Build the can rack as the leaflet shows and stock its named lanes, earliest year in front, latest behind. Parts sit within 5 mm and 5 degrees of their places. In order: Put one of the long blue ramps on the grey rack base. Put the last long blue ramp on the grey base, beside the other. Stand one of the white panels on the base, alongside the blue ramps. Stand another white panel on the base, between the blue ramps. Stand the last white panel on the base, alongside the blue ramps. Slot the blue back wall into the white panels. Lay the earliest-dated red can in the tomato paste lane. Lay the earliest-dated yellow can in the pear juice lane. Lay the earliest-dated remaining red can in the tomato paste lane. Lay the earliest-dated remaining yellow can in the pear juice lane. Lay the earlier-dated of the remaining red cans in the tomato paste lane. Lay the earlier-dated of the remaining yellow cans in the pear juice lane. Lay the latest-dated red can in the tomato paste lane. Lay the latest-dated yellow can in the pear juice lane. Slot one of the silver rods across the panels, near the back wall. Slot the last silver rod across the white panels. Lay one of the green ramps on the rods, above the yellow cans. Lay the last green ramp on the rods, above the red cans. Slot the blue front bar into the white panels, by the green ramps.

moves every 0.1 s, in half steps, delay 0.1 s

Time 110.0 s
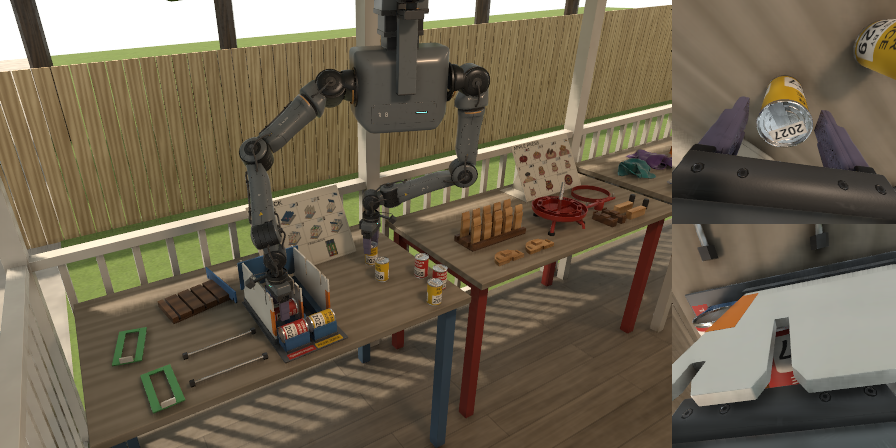C527 R445754583501600500450500587053e430633636 L526757696500600501459500409075e612674691

R500522500
R500516500500502500510 L500502500500500500468
R500508500500500500509
hold
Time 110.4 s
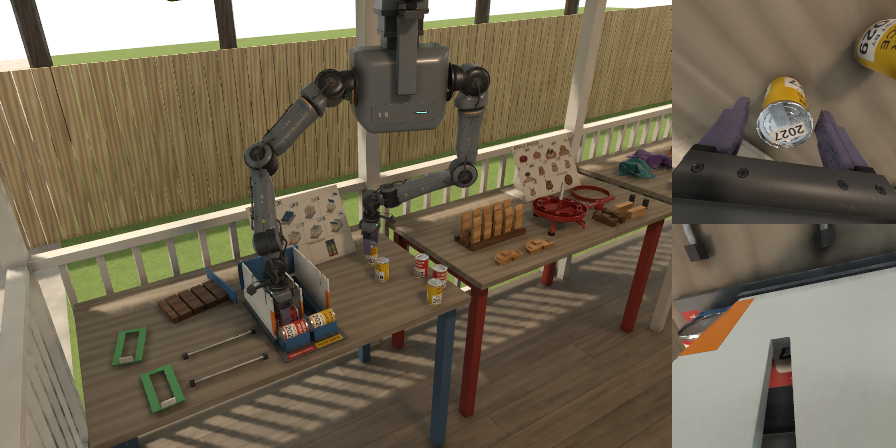C527 R445758583500600500451501587053e434637635 L526757696499600501459500409075e612674691

hold
hold
hold
R500496500 L500496498
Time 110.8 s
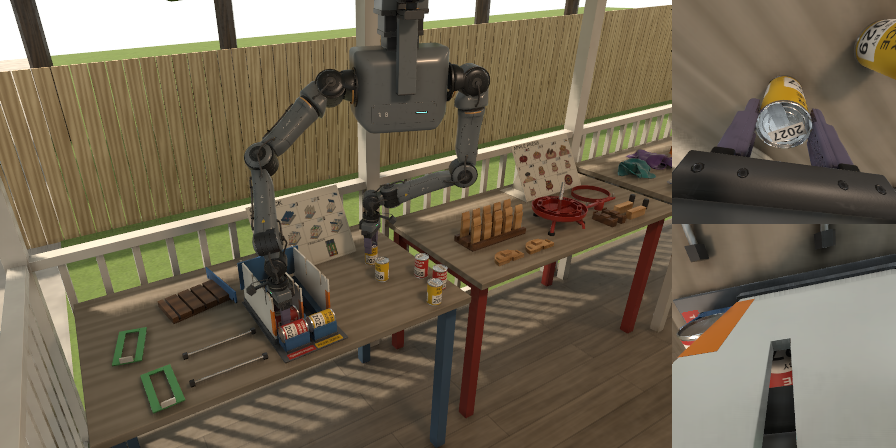C527 R445758583500600499450501587062e434637635 L526757696499600501459500409054e612674692

R500482500 L498484494498500502500
R500464498 L495470484496500504500
R500436498 L489458459493500511500
R500408500 L481450431489498515500
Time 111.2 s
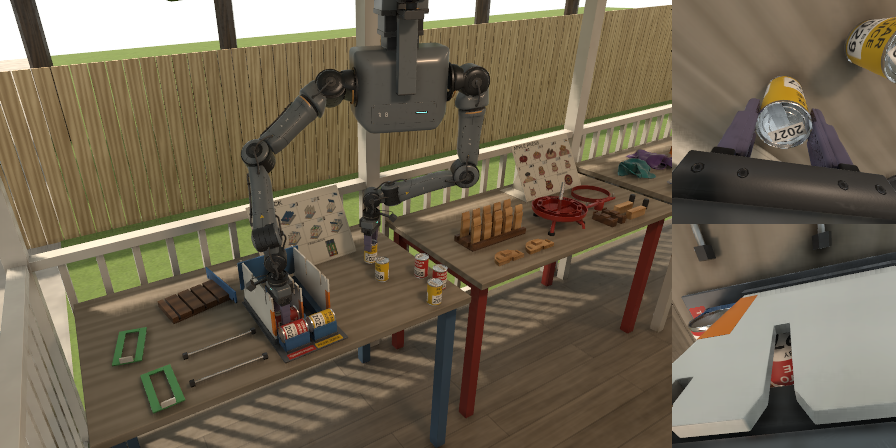C527 R445753583500600499450501587062e431634636 L525752693497600499459497409054e614674690

R498390498 L478442409485498519500
R502386502502500498512 L473434398484500523500
R521400513503502488500 L473428394484500525500
R544418527504502476500 L472428392484500525500
